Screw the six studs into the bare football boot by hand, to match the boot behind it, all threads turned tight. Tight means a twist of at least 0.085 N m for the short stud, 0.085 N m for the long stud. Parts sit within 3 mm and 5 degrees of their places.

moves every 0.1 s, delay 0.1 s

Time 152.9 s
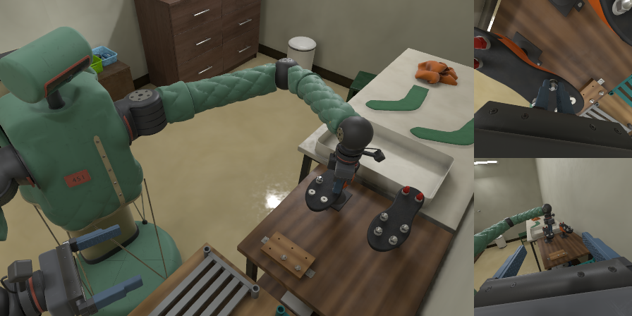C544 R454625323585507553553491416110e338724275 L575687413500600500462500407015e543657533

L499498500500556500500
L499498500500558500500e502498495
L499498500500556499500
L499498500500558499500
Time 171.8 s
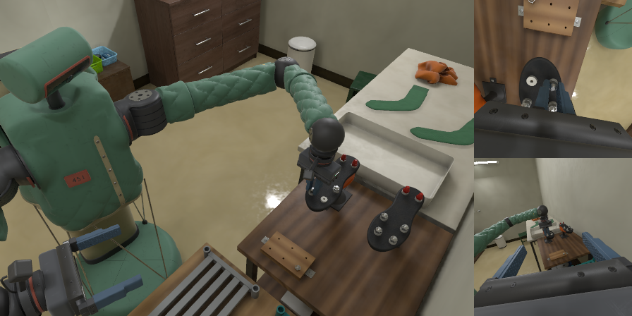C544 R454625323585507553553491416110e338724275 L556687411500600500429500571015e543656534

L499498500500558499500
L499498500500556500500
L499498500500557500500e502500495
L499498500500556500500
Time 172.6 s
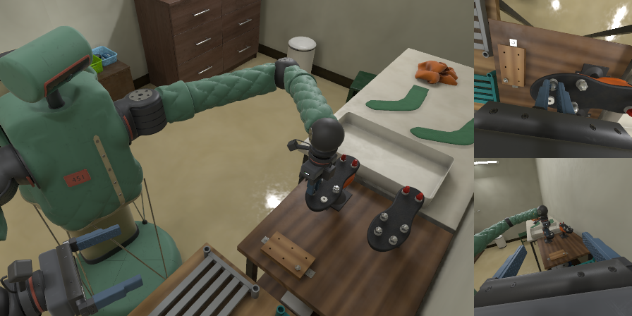C544 R454625323585507553553491416110e338724276 L556687411500600500575500566015e543657534

L499498500500509500500e502498495
hold
hold
hold
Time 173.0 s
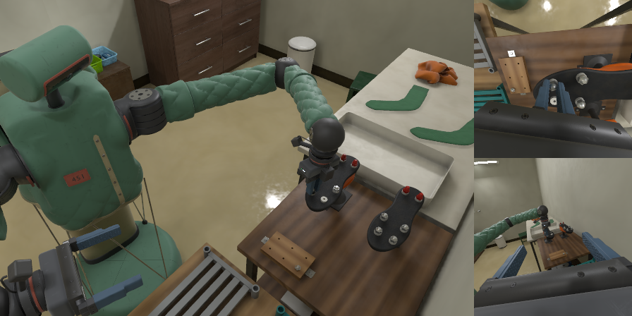C544 R454625323585507553553491416110e338724276 L556687411500600500585500552015e543657534

L499498500500494499510
L499498500500487499509
L499498500500476500500
L499498500500465500500
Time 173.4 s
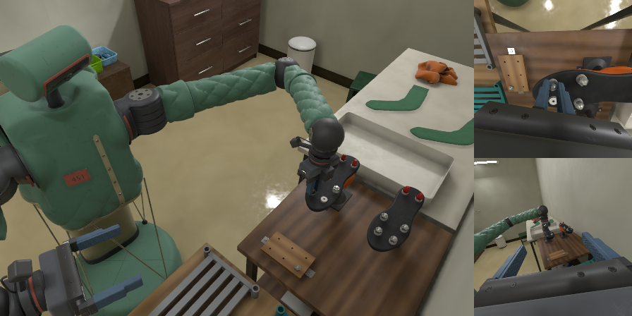C544 R454625323585507553553491416110e338724276 L556687411500600500581500559018e543657534

L498498500500454500500
L498498500500448500500e501496497
L498498500500445500500
L499498500500443499500
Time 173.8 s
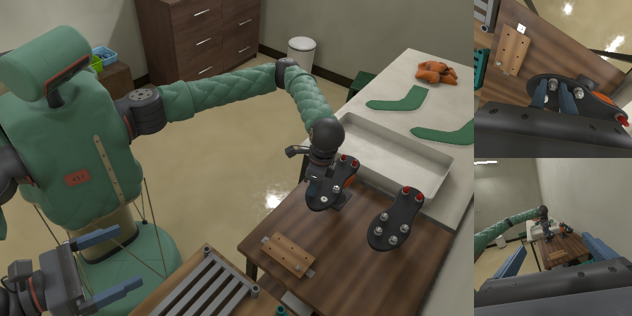C544 R454625323585507553553491416110e338724276 L556687411500600500533500594024e543657534

L499499500500444500500
L499499500500443500500
L498498500500442500500
L498498500500443500500e501496498
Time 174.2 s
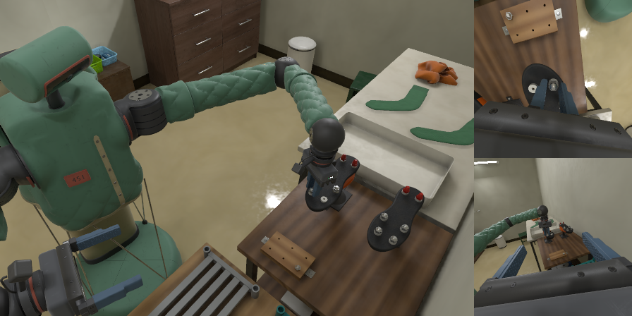C544 R454625323585507553553491416110e338724276 L556687411500600500463500593024e543657534

L498498500500444500500
L499497501500444499500
L499498501500443499500
L499498500500444500500
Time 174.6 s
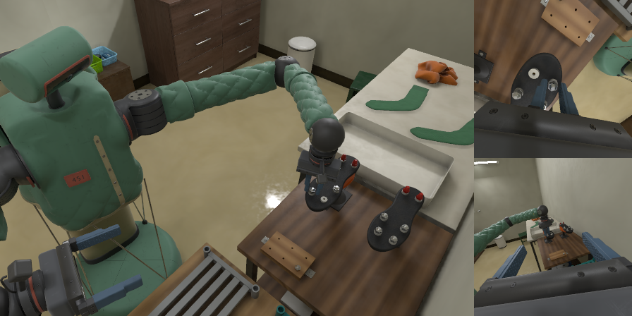C544 R454625323585507553553491416110e338724276 L556687411500600500407500537024e543656534

L499498500500443500500
L498499500500443500500e502499495
L498498500500443500500
L498498500500443500500
